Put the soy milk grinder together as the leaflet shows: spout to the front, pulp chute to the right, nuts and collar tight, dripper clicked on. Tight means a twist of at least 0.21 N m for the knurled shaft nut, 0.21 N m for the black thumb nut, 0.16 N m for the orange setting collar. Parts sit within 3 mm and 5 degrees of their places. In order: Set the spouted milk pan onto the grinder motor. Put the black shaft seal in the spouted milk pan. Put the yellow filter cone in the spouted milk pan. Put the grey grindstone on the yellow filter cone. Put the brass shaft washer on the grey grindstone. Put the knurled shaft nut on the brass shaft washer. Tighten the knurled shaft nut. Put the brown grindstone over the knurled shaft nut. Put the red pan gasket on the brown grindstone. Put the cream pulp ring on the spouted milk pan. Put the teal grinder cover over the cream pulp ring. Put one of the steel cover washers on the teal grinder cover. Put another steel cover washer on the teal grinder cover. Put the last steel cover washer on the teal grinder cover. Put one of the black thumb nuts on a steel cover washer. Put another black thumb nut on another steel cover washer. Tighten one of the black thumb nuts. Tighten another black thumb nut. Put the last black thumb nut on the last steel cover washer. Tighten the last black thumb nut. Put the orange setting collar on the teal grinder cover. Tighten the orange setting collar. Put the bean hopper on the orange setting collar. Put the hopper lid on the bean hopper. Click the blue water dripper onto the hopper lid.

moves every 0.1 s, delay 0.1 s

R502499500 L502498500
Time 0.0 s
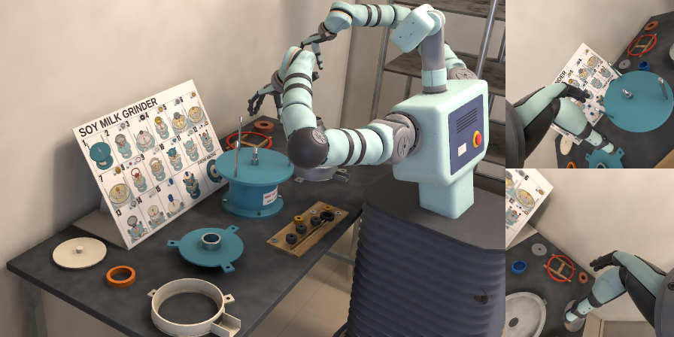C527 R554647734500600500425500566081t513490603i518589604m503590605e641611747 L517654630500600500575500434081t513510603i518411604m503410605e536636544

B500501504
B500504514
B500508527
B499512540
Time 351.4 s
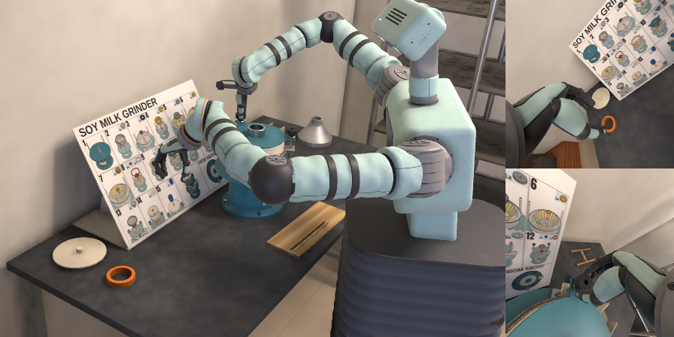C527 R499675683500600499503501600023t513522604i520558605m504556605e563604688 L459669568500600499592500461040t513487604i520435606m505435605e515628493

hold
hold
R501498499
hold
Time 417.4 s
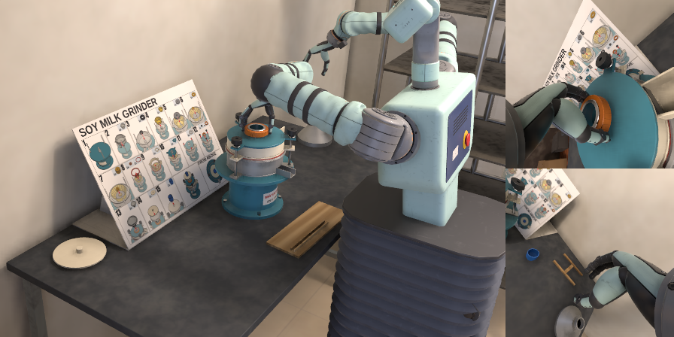C527 R562656740500600500408500538039t512513604i520565605m505565606e656608718 L511677660492597477599504486065t513498604i519420605m505420605e515618597

L501499498t500501500i500498500m500498500
Lt500501500i500498500m500498500
Lt500502500i500498500m500498500
Lt500509500i500494500m500493500
Lt500512499i500493499
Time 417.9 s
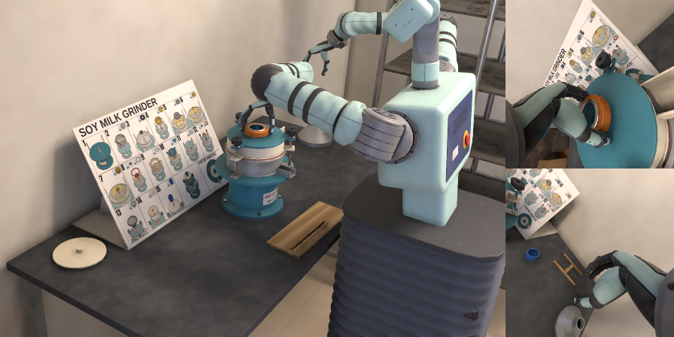C527 R562656741500600500408500538039t512513604i520565605m505565606e656608718 L512677660493597477599504486075t513503604i520416605m505415606e515618597

Lt500508499
hold
Lm501500500
hold
L500498498503500499500
L499497497509500497500
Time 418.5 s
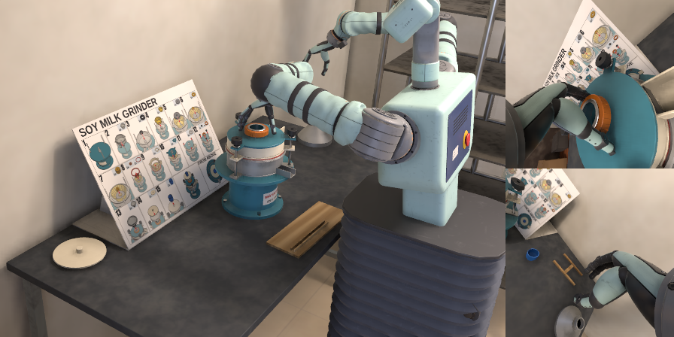C527 R562656741500600500408500538039t512513604i520565605m505565606e656608718 L512677660493597478599504486081t513510603i520411604m506411605e515618596

L498496495513501495500
L497494494515501494500
L498495495512500495500
hold
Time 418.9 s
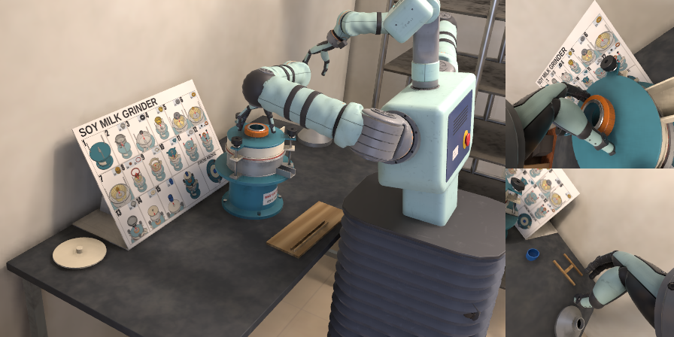C527 R562656740500600500408500538039t512513604i520565605m505565606e656608718 L511675659499600497599500486081t513510603i520411604m506411605e508620587

L501498499
hold
Lt500496501i500508501m500505500
L500498498501500500500
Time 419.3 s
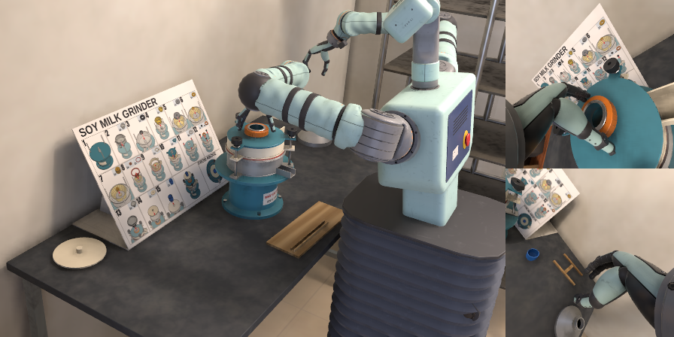C527 R562656741500600500408500538039t512513604i520565605m505565606e656608718 L511675660500600499599500486081t513510603i520411604m506411605e508620587

Lt500496501i500507501
Lt500493500i501505500m500504500
Lt500494500i501505500m500505500
Lt500495500i500504500
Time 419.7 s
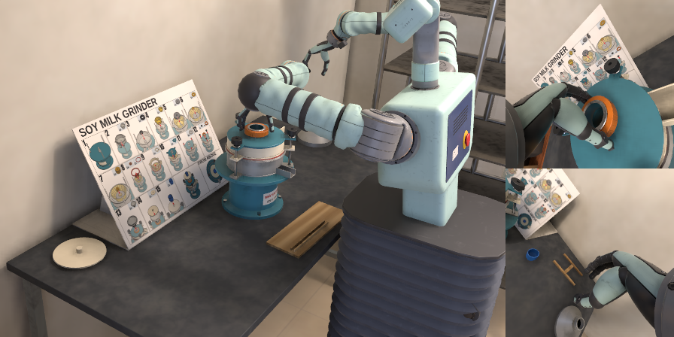C527 R562656740500600500408500538039t512513604i520565605m505565606e656608718 L511675659500600500599500486072t513503605i520421605m506417605e508620586

Lt500501500i500499500m500505500
Lt500501500m500505500
Lm500505500
Lt500495501i500503501m500501500
Lt500488501i500506501m500504500
Lt500482501i499509501m500507500
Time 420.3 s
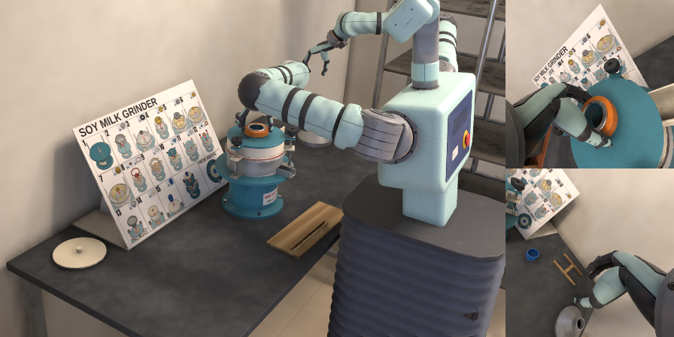C527 R562656740500600500408500538039t512513604i520565605m505565606e656608718 L511675659500600500599500486067t513501605i520422606m506421605e508620586

Lt500482500i499509500m500509499
hold
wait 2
L500499499500524500500
L501499499500549499500
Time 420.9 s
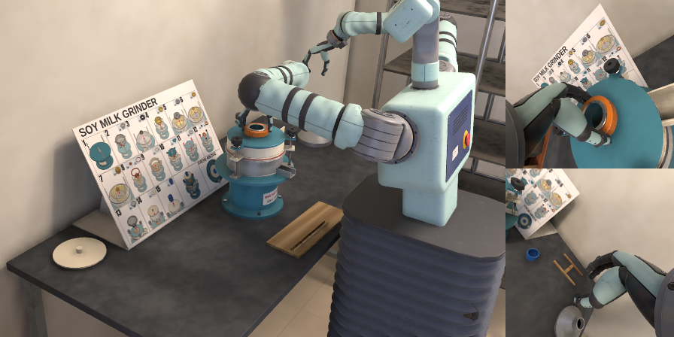C527 R562656741500600500408500538039t512513604i520565605m505565606e656608718 L511675660501600500596499472065t512500605i520422605m505422605e506622583

L500499498500557499500
L500499499501558500500
L501499499501559500500
L501499499501559500500
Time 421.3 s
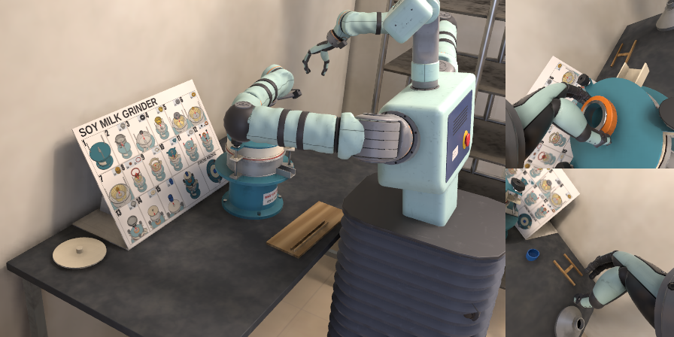C527 R562656740500600500408500538039t512513604i520565605m505565606e656608718 L511675660500600498539498408065t512500605i520422605m505422605e500635567

L501499499501558499500
L500499499500558499500
L501499499500558499500
L501498499501558499500
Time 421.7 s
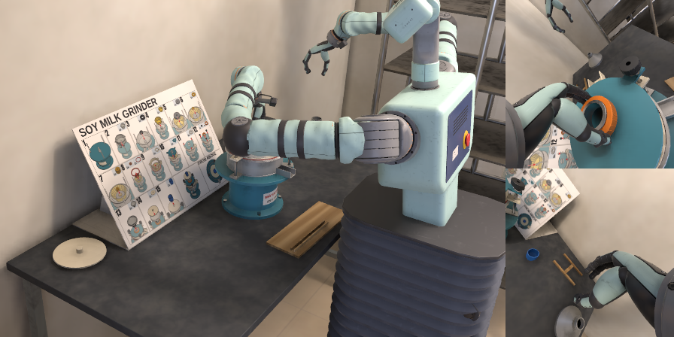C527 R562656740500600500408500538039t512513604i520565605m505565606e656608718 L511675659499600498455498411065t513500605i520422605m505422605e501642568

L501498499501559499500
L502498499500555500500t500488501i500506501m500506500
L502498499500537500500t500496500i500502500m500502500
L502498499500519500500t499500500i500499500m500499500
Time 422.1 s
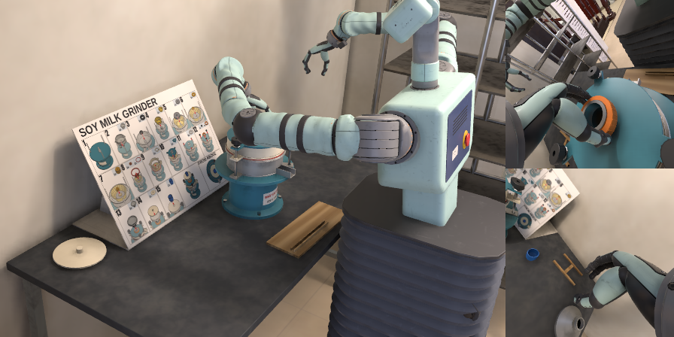C527 R562656741500600500408500538039t512513604i520565605m505565606e656608718 L511675660500600500406500466066t514501605i520422606m505422605e507640585

L502498499500509500500t499501500i500498500m500498500
L501498499500501500500t499501500i500498500m500497500
L501499499499479501500t499501500i500497500m500497500
L501499499499455501500t499504500i500494500m500494500
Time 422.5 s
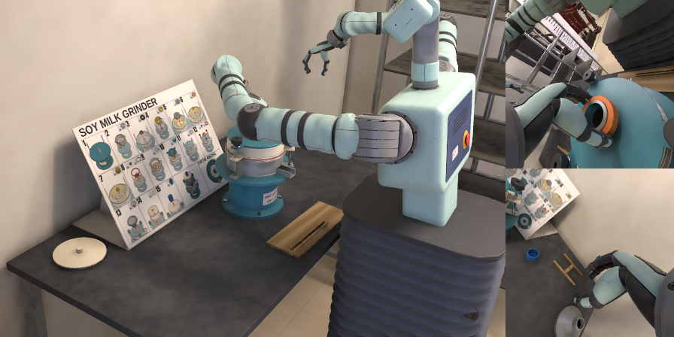C527 R562656741500600500408500538039t512513604i520565605m505565606e656608718 L511675660499600499408499460072t513504604i520420605m505419605e507641584

L500498498500444500500t500508499i500492499m500491500
L500498497501442500500t500508498m500493500
L500498498502442500500t500503499e489494469
L501499499502442500500
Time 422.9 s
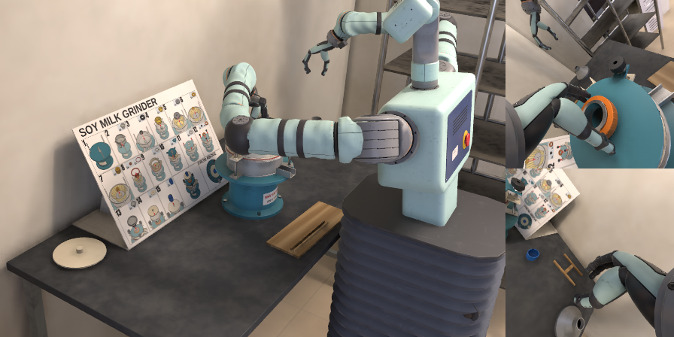C527 R562656740500600500408500538039t512513604i520565605m505565606e656608718 L511675660499600498470498404081t513512603i520412605m506411605e500640567

L501499500501442500500
L500498499501442500500t500499500
L500498499501442500500
L500498499501442500500t500492502i500505501m500503500
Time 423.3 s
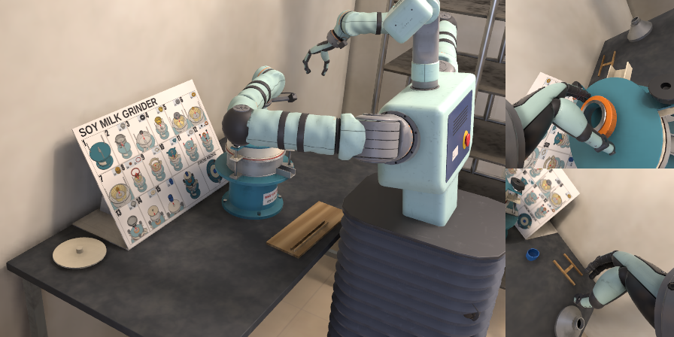C527 R562656741500600500408500538039t512513604i520565605m505565606e656608718 L511676660501600499555498416081t512510603i520412604m506411605e500631569

L500498498500441501500t500490502i500508501m500505500
L500497498500445502500t500491501m500505500
L500497499500461502500i500505500m500505500
L500497499500482501500t500501500i500504500m500505500
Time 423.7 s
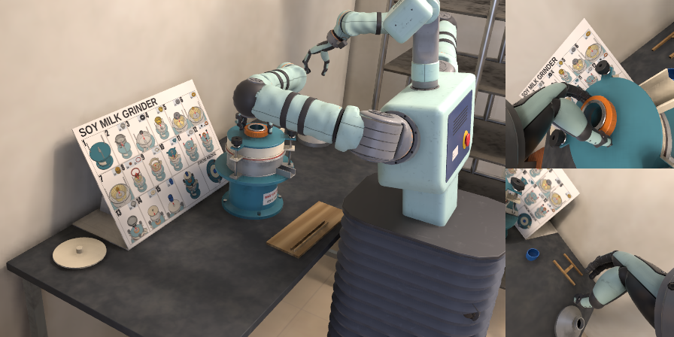C527 R562656741500600500408500538039t512513604i520565605m505565606e656608718 L511676660501600501597499477071t512502604i520420606m506416605e507620584

L500498498499514500500i500504500m500505500
L500499498499543500500i500499500m500505500
L500499498500556500500m500505500
L501498498501558500500t500496500i500502500m500502500
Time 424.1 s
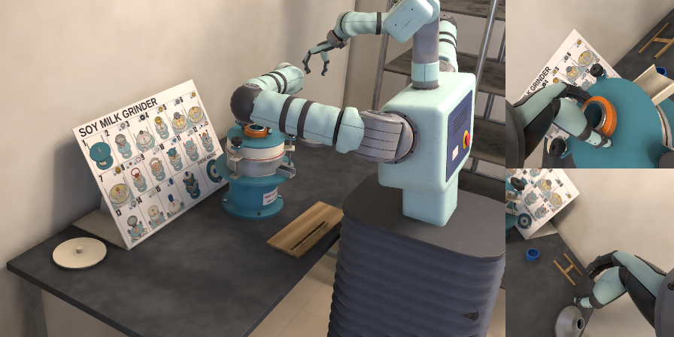C527 R561656740500600500408500538039t512513604i520565605m505565606e656608718 L511676660501600499575498434070t512503605i520420605m505421605e502628574

L501498499501558500500t501489501i499507500m500504500
L502499500501559500500t501483501i499509501m500507500
L502498499501559499500t501484501i499509501m500508500
L501498499501558499500t501482500i500509500m500509499
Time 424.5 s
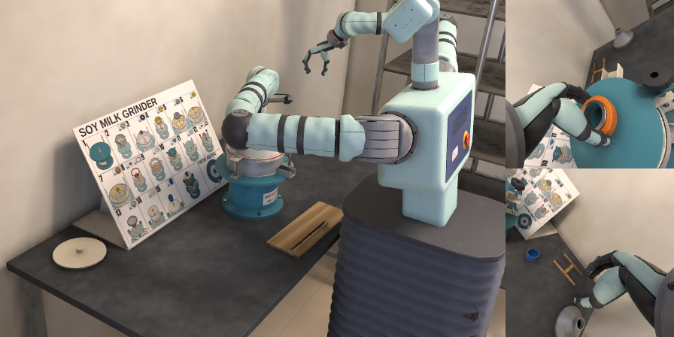C527 R562656740500600500408500538039t512513604i520565605m505565606e656608718 L511675660500600498496498400066t512500605i520422606m504422605e499637565

L501499499501557499500i500510500
L501498499500558500500
L502498499500558500500
L502498499501554500500
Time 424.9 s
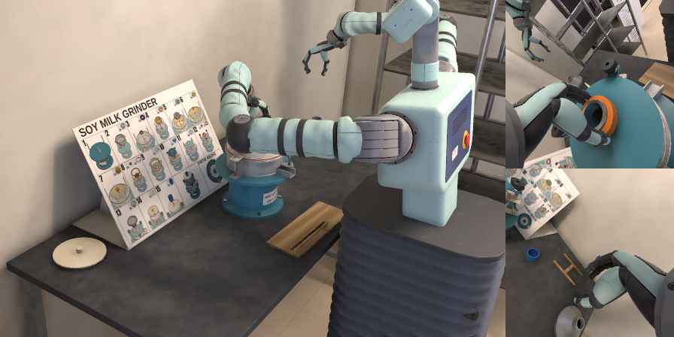C527 R562656741500600500408500538039t512513604i520565605m505565606e656608718 L511676660500600499421499439065t513501605i520423605m505423605e504641577

L502498498501534500500
hold
L501497498499502501500
hold
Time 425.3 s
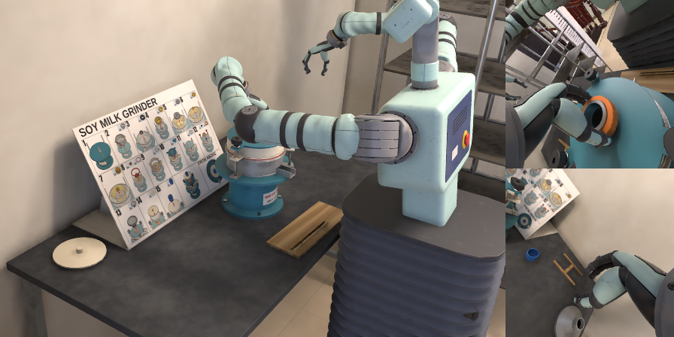C527 R562656740500600500408500538039t512513604i520565605m505565606e656608718 L511676660500600500406500465065t513501604i520424605m505424605e507640584

hold
hold
hold
L501498498500504500500t499491501i499504500m501503500
L501498498500508500500t500501500i500501500m500501500
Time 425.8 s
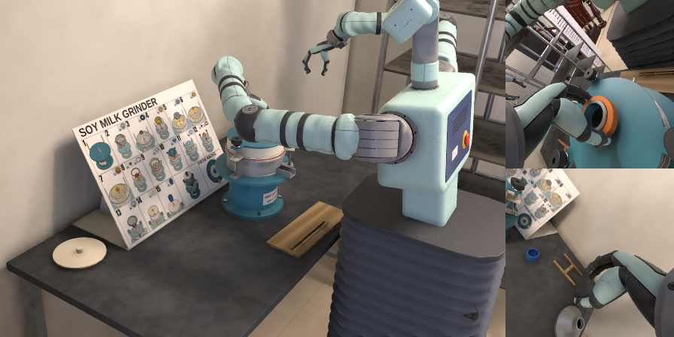C527 R562656741500600500408500538039t512513604i520565605m505565606e656608718 L511676660499600500406499466065t513501604i520424605m505424605e507640585

L501498499500507500500i500499500m500499500
L501498499500501500500t500501500i500498500m500498500
L500498498500478500500t500501500i500497500m500497500
L500499498500454500500t500502500i500497500m500497500
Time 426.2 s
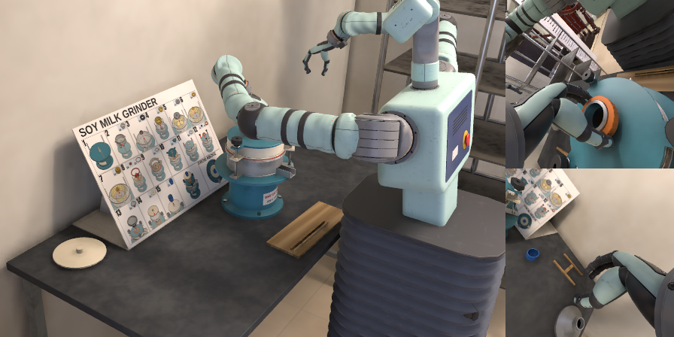C527 R562656741500600500408500538039t512513604i520565605m505565606e656608718 L511675660499600499405499468070t513505604i520422605m505422605e506640583

L500499498500444500500t500507499i500494500m500491500
L499498498501442500500t500506499i500494500m500490500
L500498498501442500500t499503500i500495500
L501499499501442500500i500496499m501497500e493485481
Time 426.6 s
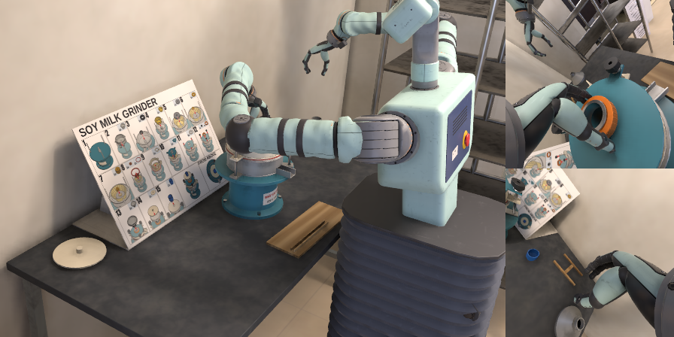C527 R562656740500600500408500538039t512513604i520565605m505565606e656608718 L511676660499600498461498408081t513511603i520415605m505413605e500639566

L501498499501442500500
L500498499501442500500
L499498499501442501500
L500498499501442501500t500496501i500501500m500503500
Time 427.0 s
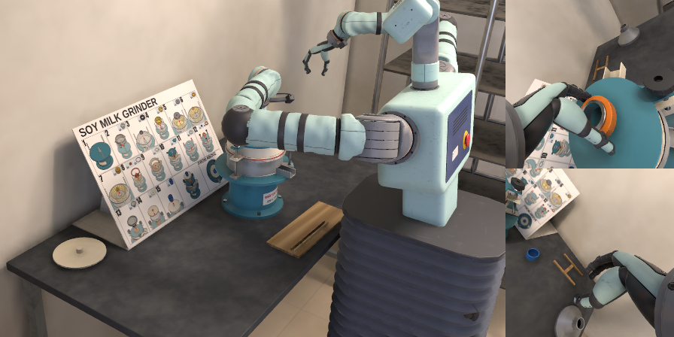C527 R562656740500600500408500538039t512513604i520565605m505565606e656608718 L511676660501600498546498411081t513510603i520414605m506411605e500629569

L500498499501442501500t500494501i500503500m500505500
L500498498500445502500i500502500
L500497498500460502500i500495499m500505500
L500497498500482501500t500502500m500505500
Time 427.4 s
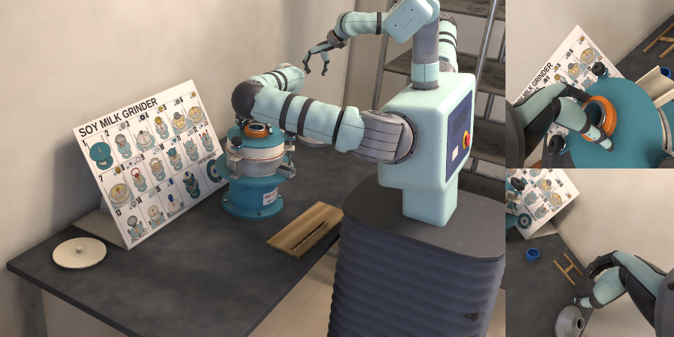C527 R562656741500600500408500538039t512513604i520565605m505565606e656608718 L511676660501600500596499473076t512506604i520419607m506416605e507619584

L500498498500515500500m500505500
L500499498500543500500m500505500
L500499498500556500500m500505500
L500499498500559500500t500496501i499500500m500502500
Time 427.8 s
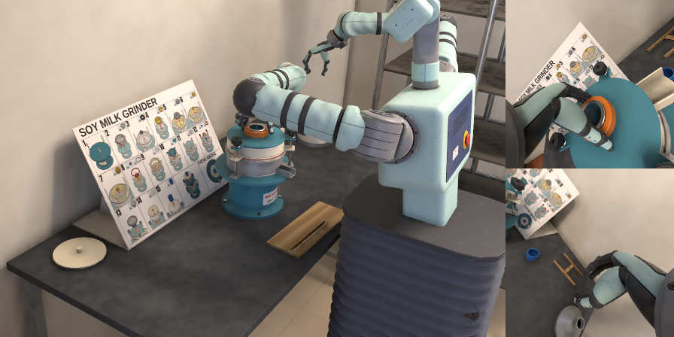C527 R562656740500600500408500538039t512513604i520565605m505565606e656608718 L511676660502600499582498443077t512507604i520415606m506421605e502627574

L501498499501558500500t500489502i500503501m500504500
L502498500502559500500t500482503i500507502m500507500
L502498499502559500500t500485502
L501498499501558499500t501486501i500505501m500509499
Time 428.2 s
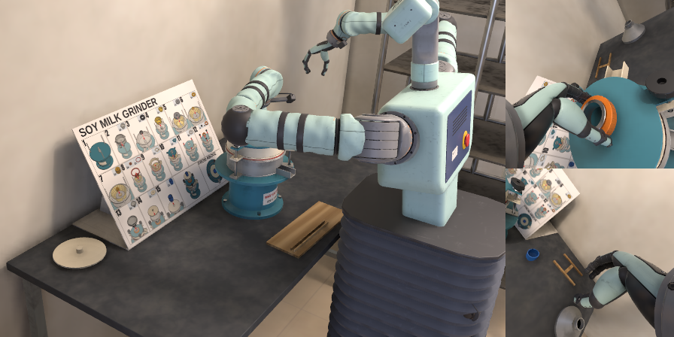C527 R562656740500600500408500538039t512513604i520565605m505565606e656608718 L511676659500600498507498400068t512501606i520419607m505422605e499636564

L501498500501558499500
L501498500501558500500
L502498499501558500500
L502498499500555500500t500490501m501506500
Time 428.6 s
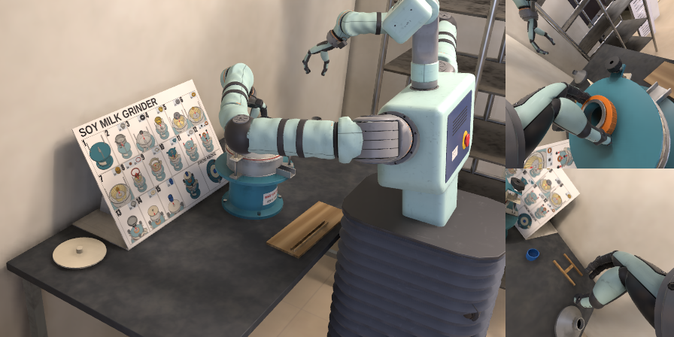C527 R561656740500600500408500538039t512513604i520565605m505565606e656608718 L511676659499600499428499431067t513500606i520420607m504422605e503641577

L502497499500537500500t500497501i500501500m500502500
L502497498500519500500t499500500i500499500m500499500
L502498498500509501500t499500500i500498500m500498500
L501499498500501501500t499500500i500497499m500497500
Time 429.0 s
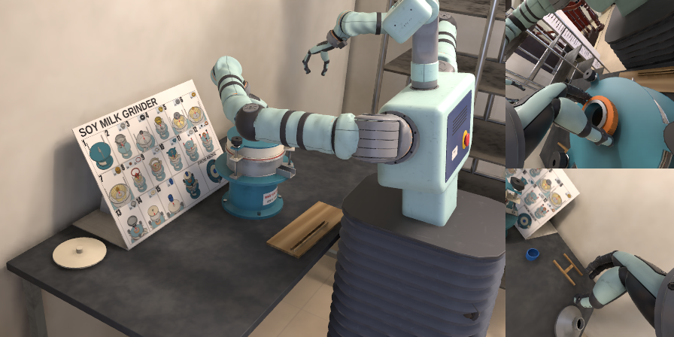C527 R562656741500600500408500538039t512513604i520565605m505565606e656608718 L511676660500600500404500472070t514503605i520419607m504422605e508639587

L500499498499478501500t499500500m500497500
L500499499499454501500t499502499i500497499m500494500
L500499498500444501500t500504499i500493498m500491500
L499498498501442500500t501505498i500491497m501493500
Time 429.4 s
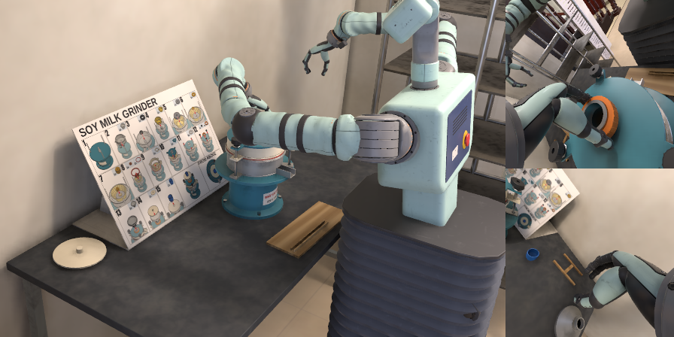C527 R562656741500600500408500538039t512513604i520565605m505565606e656608718 L511676660499600499425498434075t512506604i520420607m504417605e502641573

L499498498501442500500t500504499i500491497
L500499499501442500500i500494499
L501499499501442500500i500497499
L501498499501442500500e502481509
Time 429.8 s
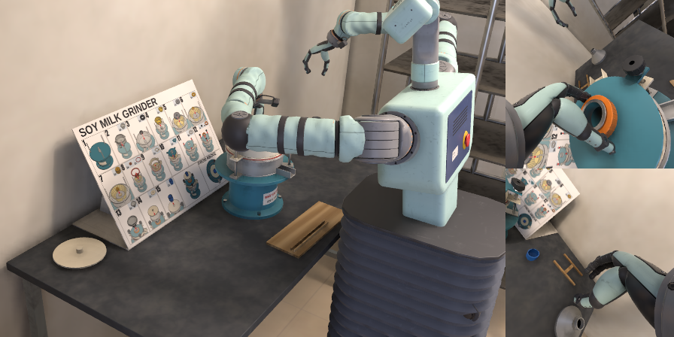C527 R562656740500600500408500538039t512513604i520565605m505565606e656608718 L511676660500600498503498400081t512510603i520412605m505411605e499633565

L500498499501442500500
L500498499501441501500t500498501i500505501m500502500
L500498498500442502500t500496501i500507501m500505500
L499497498500445502500t500495501
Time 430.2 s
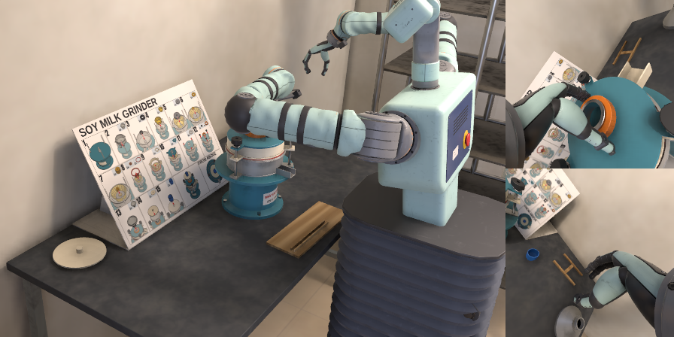C527 R562656740500600500408500538039t512513604i520565605m505565606e656608718 L511676659502600499579498439081t512510604i520415605m505412605e503623577

L499497499500460502500t500495501i500505500m500505500
L500497499500478502500i500504500m500505500
L500497498500490501500t501497500i500504500m500505500
L500497498500497501500t501502500i500504500m500505500
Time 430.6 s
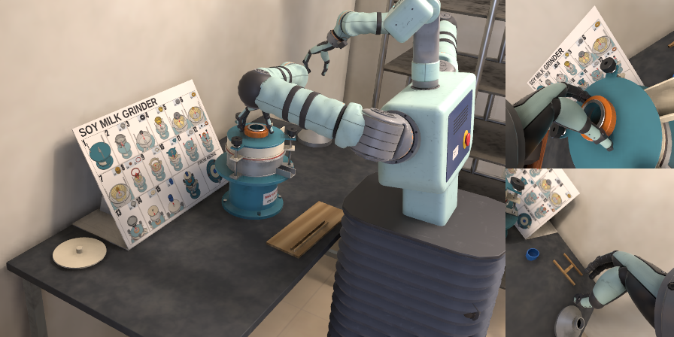C527 R562656741500600500408500538039t512513604i520565605m505565606e656608718 L511676660501600500599499485073t512505604i520421605m505419605e508617586

Li500499500m500505500
Lm500505500
Lt500498500i500501500m500501500
Lt500491502i500505500m500503500
L501499498500507500500t500484502i500508500m500506499
